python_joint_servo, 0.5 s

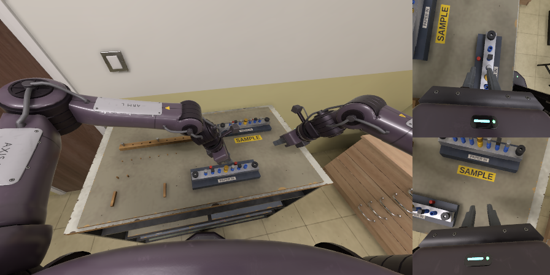R joints 88 82 -91 112 -61 -3 -88, 501 -340 145, 40 20 -90, 45 -89 0, 27. L joints 98 19 -107 105 -44 1 -84, 435 -107 128, 9 -49 -87, -98 -17 0, 26. Torso joints 796. Base. Head -2 50. Camera 132 -7 623, 64 -2 -77, -3 -100 0
right.servo_j([1.535, 1.436, -1.581, 1.958, -1.071, -0.049, -1.534])
right.gripper.move(0.027)
left.servo_j([1.718, 0.338, -1.873, 1.834, -0.770, 0.013, -1.460])
left.gripper.move(0.026)
torso.move(0.796)
base.move(0.000, 0.000, 0.000)
head.move(-0.029, 0.868)

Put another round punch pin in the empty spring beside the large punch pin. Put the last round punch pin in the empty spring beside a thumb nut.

right.servo_j([1.532, 1.080, -1.609, 1.974, -1.017, -0.185, -1.326])
left.servo_j([1.798, 0.728, -1.977, 1.936, -0.750, 0.134, -1.675])
